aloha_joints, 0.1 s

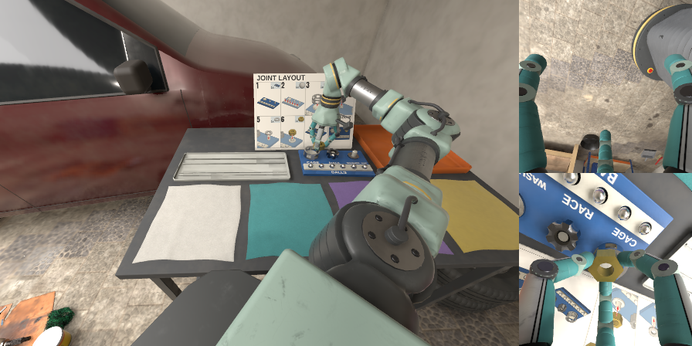R joints 101 99 -88 83 -138 127 80, 272 -687 81, 0 0 -100, 78 63 0, 33, tips 0 -24 147, 22 12 146, -21 12 146. L joints -13 113 25 122 -98 105 -84, 336 391 171, 0 0 -100, 0 -100 0, 142, tips 0 82 147, 71 -41 147, -71 -41 147. Torso joints 240. Base. Head -52 42. Camera 74 -67 483, 46 -58 -67, -79 -62 0
[-0.224, 1.978, 0.433, 2.136, -1.710, 1.824, -1.459, 1.00, 0.000, 0.082, 0.147, 0.071, -0.041, 0.147, -0.071, -0.041, 0.147, 1.755, 1.720, -1.537, 1.445, -2.413, 2.220, 1.392, 0.23, 0.000, -0.024, 0.147, 0.022, 0.012, 0.146, -0.021, 0.012, 0.146, 0.240, 0.000, 0.000, 0.000, -0.906, 0.733]

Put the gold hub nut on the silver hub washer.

[-0.225, 1.978, 0.433, 2.136, -1.711, 1.824, -1.459, 1.00, 0.000, 0.082, 0.147, 0.071, -0.041, 0.147, -0.071, -0.041, 0.147, 1.715, 1.772, -1.487, 1.360, -2.443, 2.229, 1.246, 0.13, 0.000, -0.014, 0.142, 0.008, 0.005, 0.140, -0.007, 0.003, 0.140, 0.240, 0.000, 0.000, 0.000, -0.906, 0.733]
